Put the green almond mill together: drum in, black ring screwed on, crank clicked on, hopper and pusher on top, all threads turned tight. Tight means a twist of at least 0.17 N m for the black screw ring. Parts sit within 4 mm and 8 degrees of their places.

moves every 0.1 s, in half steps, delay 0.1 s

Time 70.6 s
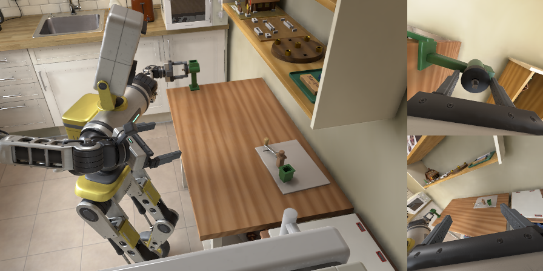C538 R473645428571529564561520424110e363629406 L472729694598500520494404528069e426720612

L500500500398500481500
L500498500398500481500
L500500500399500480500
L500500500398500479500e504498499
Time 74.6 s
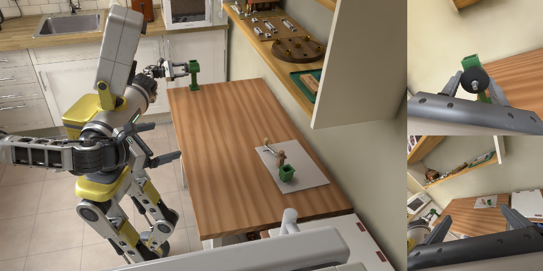C538 R473645428571529564561520424110e363629406 L473729694598500520515566426058e427720612

L501504501574500516500
L501504501548500511500
L501504501523500505500
hold
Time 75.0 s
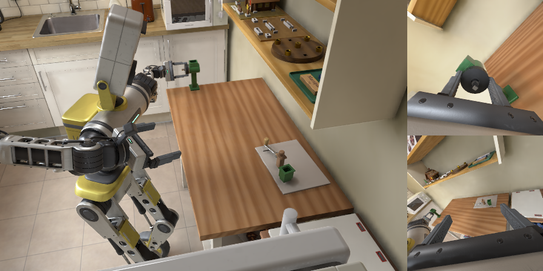C538 R473645428571529564561521424110e363629406 L473729694598500520509590457058e427720612

hold
L500502500500500500500
hold
hold
hold
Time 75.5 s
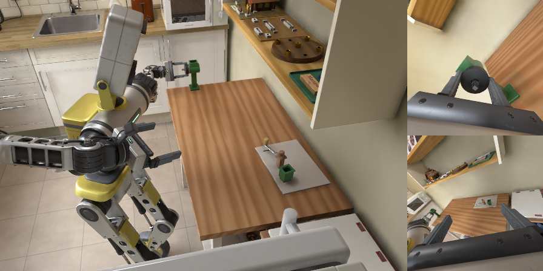C538 R473645428571529564561520424110e363629406 L473729694598500520508590458058e427720612

L500500500500500500500
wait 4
L500500500500500500512
hold
hold
hold
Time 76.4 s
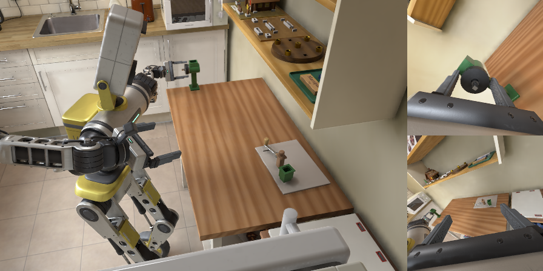C538 R473645428571530564561520424110e363629406 L473729694598500520508590458070e427720612

L500502500490500499500
L499502501469500495500
L500502503443500489500
L501500501421500484500
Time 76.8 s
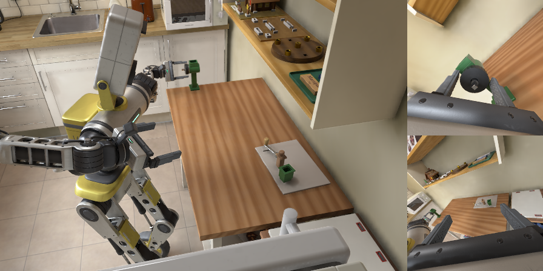C538 R473645428571530564561520424110e363629406 L473729694598500520512578439070e427720612

L500500500406500481500
L500500500399500480500e504502499
L500500500397500480500
L501500499398500479500
